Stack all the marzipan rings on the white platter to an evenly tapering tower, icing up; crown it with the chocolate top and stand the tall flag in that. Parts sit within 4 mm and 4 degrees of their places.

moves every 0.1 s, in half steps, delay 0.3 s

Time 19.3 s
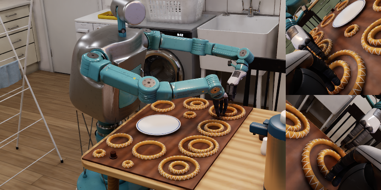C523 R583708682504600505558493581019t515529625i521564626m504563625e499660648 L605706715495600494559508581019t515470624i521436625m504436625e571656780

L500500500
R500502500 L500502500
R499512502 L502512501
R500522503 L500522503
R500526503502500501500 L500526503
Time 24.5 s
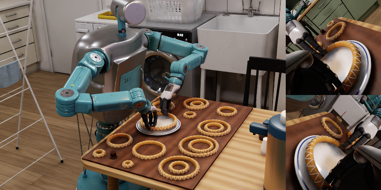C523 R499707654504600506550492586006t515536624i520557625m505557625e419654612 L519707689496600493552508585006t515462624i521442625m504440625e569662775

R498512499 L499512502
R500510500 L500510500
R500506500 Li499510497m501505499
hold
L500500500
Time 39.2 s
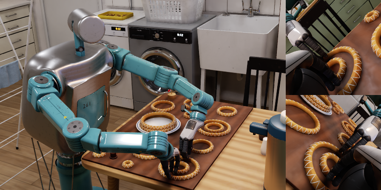C523 R515711564504600507550492586018t515530625i521563625m504563625e437662556 L534711595496600494552507585018t515470624i521437625m505436625e519660680

hold
Rt500504500i500498501m500498501 Lt500498500i500502500m500502500
Rt500506500i500496501m500496501 L500504500t500496500i500504500m500504500
Ri500495500m500496500 Li500504500m500504500
R502502501t500508499i500493499m500494499 Lt500495500i500505500m499502500
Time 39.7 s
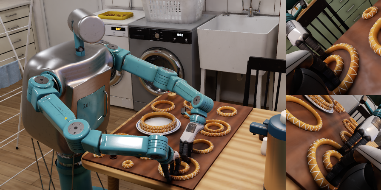C523 R515712564504600506550492586018t515531625i521563625m504563625e437663557 L534713595496600494552507585018t515470624i521437625m505436625e519661680

Rt500507499i500493499m500500499 Lt500494500i500499500m500499500
Rt500503499i500498499m500499499 Lt500493500m500499500
Rt501508497i499496498m500497498 Lt500492499
Lt500491499
R500498500 L498502499t500490499
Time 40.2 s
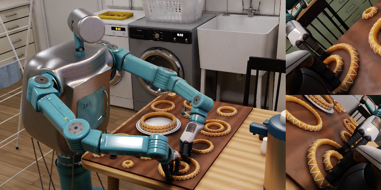C523 R515712564504600506550492586009t515535625i522558626m504561625e437663557 L534712596496600494552507585014t515467625i521438626m504437626e519661680

R500494500m500497500 L498498499t501494498i500503499m500502499
R500488500 L500492497t501492497i500506499m500504499
R500480503 L500482500
R499474512 L498472513t501492498i500506499m500505499
R497468528e484488485 L495468529m500504499e528488546
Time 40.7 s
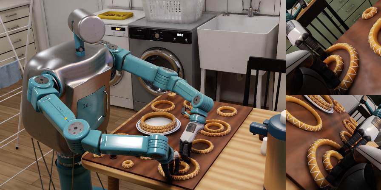C523 R515712564504600507550492586008t515536624i521558625m504560626e436662556 L534712595496600494552507585009t515462625i521439625m504438625e519661680

R492468557e475492481 L492470557
R487472583e472500484 L487472583t500492497
R485478596e478504489 L485478596
R485482599t501508498i500495499m500496498e486502495 L484482601
R482486599 L484486601
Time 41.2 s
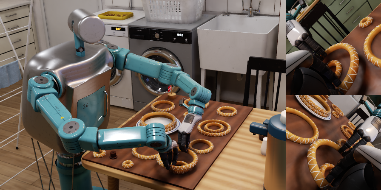C523 R513704576504600506550493586007t515536624i521558625m504560626e432661553 L532704607497600494551507585007t515461625i521440626m504439626e527659696

R484486601 L485486602
R484488601t501509497i500495498 L485488602
R485490602 L485490602
R485490599 L485490602
R484492601 L485492602
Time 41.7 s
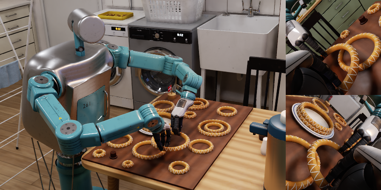C523 R509700603504600506550493586007t515536624i521557625m504559625e431661553 L527700634497600493551507585007t515461625i521440626m504439626e529658725

R484494601e533496520 L485494602e472480597
R484494601 L485494602e465474596
R485496599 L485496602
R485498599t500510497i499494498m501496498 L485498599
R485502592 L485502592
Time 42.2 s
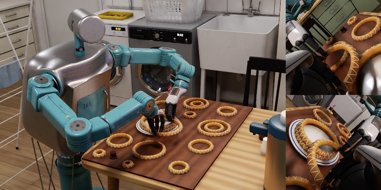C523 R504698630504600506550493586007t515537624i521557625m504559625e439661558 L522698661496600493551507585007t515461624i521440626m504439626e522654752

R488504582t500509497 L488504582
R490508563t501509497m500496498 L490510563
R493512542 L493512542
R497510520 L497510520t500493498
L500504507
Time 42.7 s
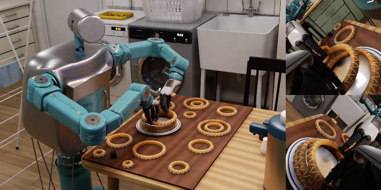C523 R500699653504600506550493586007t515537624i521557625m505559625e449662568 L518699684496600493551508585007t515461624i521440626m504439626e509647771

R500500500
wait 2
R498504499 L500504500
R497508500 L499510502
R499510502 L499512502
R500510500 L499510502
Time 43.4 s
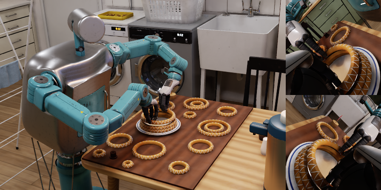C523 R500700656504600507550492586007t515537624i521557625m504559625e450664570 L518700687496600494552507585007t515461625i521440626m504439626e507646773

R500506500
hold
hold
hold
Rt500507498i500496499m500497499 Lt500495499m500503499
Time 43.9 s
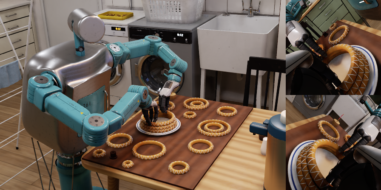C523 R499702656504600506550492586007t515537624i521557625m504559625e450665570 L518702687496600494552507585007t515461625i521440626m504439626e507647773

R500498500t500502500i500499500m500499500 L500498500t500498500i500501500m500501500
Rt500499500i500501500m500501500 Lt500501500i500499500m500499500
R500494500t500499500i500501500m500501500 L501496498i500498500m500498500
R501478496t500498500i500502500m500502500 L504480495t500502500i500498500m500498500
R508464486t500497500i500503500m500503500 L508464486t500502500i500497500m500497500
R524468455t500496500i500504500 L521468456t500506500i500497500m500497500
R540482425m500501500 L538482423i500499500m500499500
R547494408t501498500 L549494406i500501499m500501499e564532413
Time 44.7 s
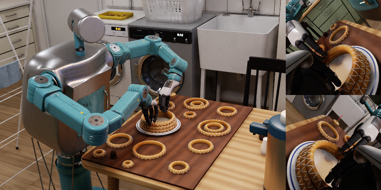C523 R500699655504600507550492586010t514535624i521559625m504561626e450662569 L518699686496600494551507585011t515463625i521438626m504437626e508647772

R548500404 L548500404m500502499e557524408
R548506404 L547504405i500501500e550520405
R550510405 L548510404m500501500e541518403
R550512405 L551514403
R550514405 L550514405
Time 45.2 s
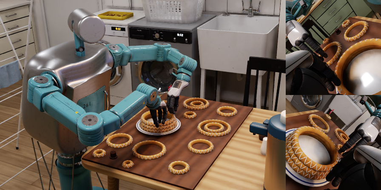C523 R511695634504600507550492586016t515531624i521562625m504563625e445660563 L529696665496600494552507585017t515469625i521437625m504436625e523654750

R549516406 L547516405
R548520411 L547520405
R545522418 L544522413
R539522426 L539524426
R528524446 L528526446
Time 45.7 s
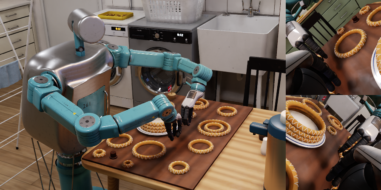C523 R525699608504600507550492586017t515531624i521562625m504563625e446661565 L543699639495600494552507585016t515469625i521437626m504437625e530658721

R520522467 L519524465
R509514484 L511516483
hold
hold
L500500500
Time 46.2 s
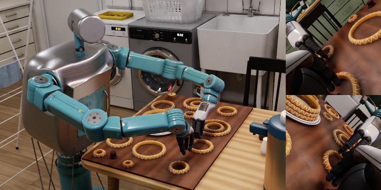C523 R533705594504600507550492586017t515531624i521562625m504563625e452660570 L550705624495600494552507585016t515469625i521437626m504437625e528659703

hold
hold
R503500500
hold
hold
hold
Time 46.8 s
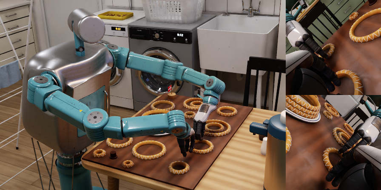C523 R533705594504600506550492586017t515531624i521562625m504563625e452660570 L551706624496600494552507585016t515469625i521437626m504437625e528659704

B500501500
B500508500
B500520500
B500533500
B500544500
B500553500
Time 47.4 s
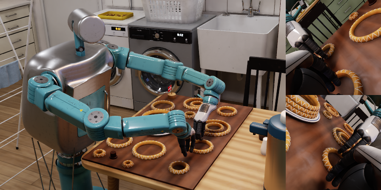C523 R534705595504600507550492586017t515531624i521562625m504563625e454660574 L552705625496600494552507585016t515469625i521437626m504437625e530659707

B500559500
B499561500
B499559500
B500553500
B500545500
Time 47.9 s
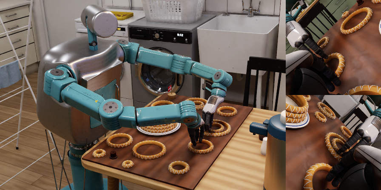C523 R549705619504600507550492586017t515531624i521562625m504563625e469660599 L566706649496600494552507585016t515469625i521437626m504437625e546659732

B500535500
B500523500
B500510500
hold
hold
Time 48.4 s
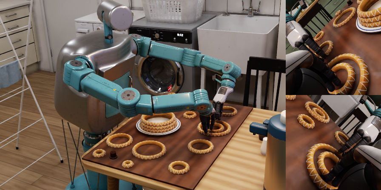C523 R562705641504600506550493586017t515531624i521562625m504563625e481660619 L580706671496600494552508585016t515469625i521437626m504437625e558659752

hold
hold
hold
hold
R500516503 L502516501
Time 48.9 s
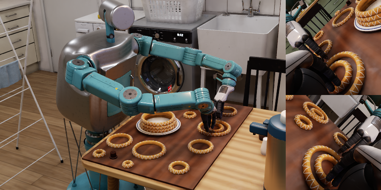C523 R563705642504600506550492586017t515531624i521562625m504563625e481660619 L580706672496600494552507585016t515469625i521437626m504437625e558659752

R502530504 L502532504
R500534503 L500536503
R500530500 L502530501
R500518500 L500518500
hold
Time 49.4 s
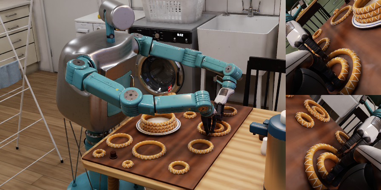C523 R563710643504600507550492586017t515531624i521562625m504563625e481662620 L580711672496600494552507585016t515469625i521437626m504437625e557661752

hold
Lt500500499
hold
R498502499
hold
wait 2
